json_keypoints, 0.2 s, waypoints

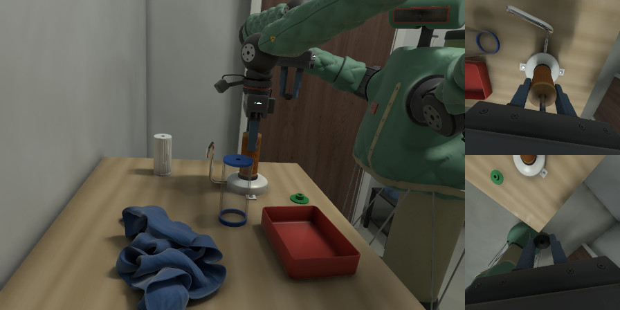R 517 158 226, 0 0 -100, 84 -55 0, 29. L 634 329 122, 0 0 -100, -1 -100 0, 45. Base. Camera 728 1070 339, -7 -94 -32, -100 4 8
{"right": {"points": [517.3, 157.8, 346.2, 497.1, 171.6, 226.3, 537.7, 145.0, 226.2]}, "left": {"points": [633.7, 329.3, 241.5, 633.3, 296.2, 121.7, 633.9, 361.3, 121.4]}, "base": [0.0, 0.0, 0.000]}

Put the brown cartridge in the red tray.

{"right": {"points": [517.7, 157.9, 346.0, 508.9, 164.3, 226.1, 526.6, 152.7, 226.0]}, "left": {"points": [634.1, 329.8, 261.5, 633.9, 302.0, 141.6, 634.4, 357.1, 141.5]}}
